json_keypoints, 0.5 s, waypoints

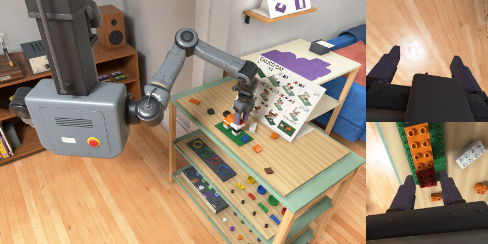R 267 -646 896, 0 0 -100, 64 -77 0, 45. L 535 176 602, 0 0 -100, 0 -100 0, 94. Base. Camera -851 -429 1755, 78 5 -62, 8 -100 2
{"right": {"points": [266.0, -645.5, 1016.3, 245.8, -620.8, 896.1, 287.3, -670.6, 896.4]}, "left": {"points": [534.5, 175.7, 722.3, 534.5, 118.7, 602.3, 534.5, 232.7, 602.3]}, "base": [0.0, 0.0, 0.000]}

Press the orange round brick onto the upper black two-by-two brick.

{"right": {"points": [270.7, -712.2, 1037.1, 254.5, -684.0, 917.1, 286.2, -740.6, 917.0]}, "left": {"points": [534.3, 175.6, 722.2, 534.3, 118.6, 602.2, 534.3, 232.6, 602.2]}}
